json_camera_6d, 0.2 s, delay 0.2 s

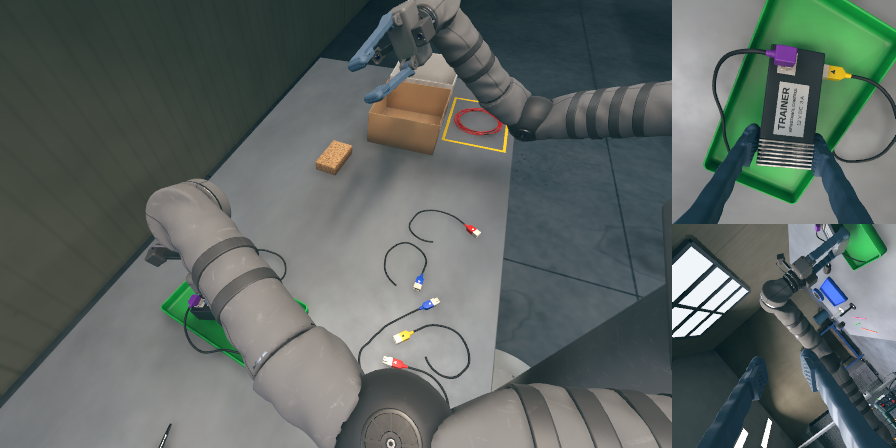R 51 -231 510, -55 72 -42, 50 69 53, 40. L -175 150 601, 5 65 76, 23 -75 62, 55. Camera 613, -3 -63 -78
{"right": {"position": [0.051, -0.231, 0.510], "rotation": [-0.671, -0.079, 0.737, 0.497, 0.690, 0.526], "gripper": 0.040}, "left": {"position": [-0.175, 0.150, 0.601], "rotation": [-0.973, -0.142, 0.183, 0.227, -0.748, 0.623], "gripper": 0.055}}

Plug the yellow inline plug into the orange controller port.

{"right": {"position": [0.051, -0.231, 0.510], "rotation": [-0.671, -0.079, 0.737, 0.497, 0.690, 0.527], "gripper": 0.040}, "left": {"position": [-0.167, 0.169, 0.618], "rotation": [-0.976, -0.175, 0.132, 0.219, -0.781, 0.585], "gripper": 0.047}}
